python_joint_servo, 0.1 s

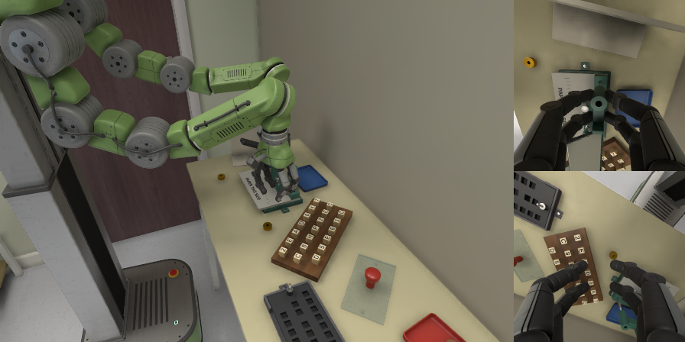R joints 14 0 55 60 115 153 -23, 520 -306 983, 0 0 -100, -56 83 0, 32, tips 19 -24 147, 18 24 147, -18 24 147, -18 -24 147. L joints -18 33 27 37 141 121 -17, 609 13 929, -4 -3 -100, 99 10 -4, 11, tips 19 13 145, 18 -14 145, -18 -14 145, -18 13 146. Torso joints 788. Base. Camera 327 -963 1514, 18 81 -57, 97 -24 -4
right.servo_j([0.241, -0.004, 0.968, 1.045, 2.010, 2.679, -0.395])
right.gripper.move(0.032)
right.move_thumb(0.019, -0.024, 0.147)
right.move_index(0.018, 0.024, 0.147)
right.move_middle(-0.018, 0.024, 0.147)
right.move_ring(-0.018, -0.024, 0.147)
left.servo_j([-0.319, 0.582, 0.469, 0.638, 2.453, 2.120, -0.300])
left.gripper.move(0.011)
left.move_thumb(0.019, 0.013, 0.145)
left.move_index(0.018, -0.014, 0.145)
left.move_middle(-0.018, -0.014, 0.145)
left.move_ring(-0.018, 0.013, 0.146)
torso.move(0.788)
base.move(0.000, 0.000, 0.000)

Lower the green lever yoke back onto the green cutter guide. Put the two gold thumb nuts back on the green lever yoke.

right.servo_j([0.241, -0.006, 0.969, 1.046, 2.010, 2.679, -0.396])
left.servo_j([-0.316, 0.587, 0.454, 0.638, 2.472, 2.102, -0.293])
left.gripper.move(0.000)
left.move_thumb(0.018, -0.016, 0.128)
left.move_index(0.019, 0.028, 0.118)
left.move_middle(-0.017, 0.031, 0.109)
left.move_ring(-0.017, -0.033, 0.110)
